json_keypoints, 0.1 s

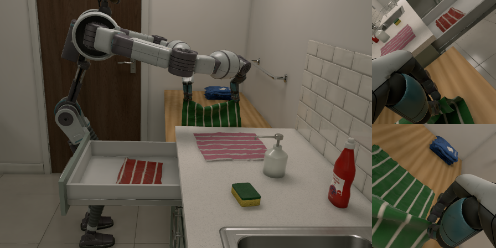R 829 -184 971, 13 -4 -99, 24 97 0, 0, tips 22 51 150, 30 70 153, 6 71 153. L 553 -118 970, 7 -2 -100, 23 97 0, 0, tips 21 -51 151, 29 -69 153, 6 -70 153. Base. Camera 31 -2035 1503, 25 91 -33, 97 -25 5
{"right": {"points": [814.1, -179.8, 1089.9, 827.1, -193.9, 971.0, 831.9, -174.5, 970.9], "thumb": [21.9, 50.7, 150.4], "index": [30.0, 69.9, 152.7], "middle": [5.8, 71.0, 152.9]}, "left": {"points": [543.9, -115.0, 1089.9, 554.8, -107.8, 970.2, 550.2, -127.3, 970.3], "thumb": [20.9, -50.6, 150.6], "index": [29.3, -68.7, 153.2], "middle": [6.1, -70.4, 152.6]}, "base": [0.0, 0.0, 0.000]}

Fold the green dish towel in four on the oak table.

{"right": {"points": [820.4, -158.9, 1084.9, 833.6, -172.9, 966.0, 838.5, -153.3, 966.0], "thumb": [22.0, 53.4, 149.5], "index": [29.9, 68.0, 151.9], "middle": [5.8, 70.8, 152.4]}, "left": {"points": [551.3, -92.7, 1084.9, 561.8, -84.8, 965.2, 557.2, -104.2, 965.2], "thumb": [22.4, -54.1, 149.6], "index": [29.1, -65.1, 151.9], "middle": [6.1, -70.8, 152.6]}}
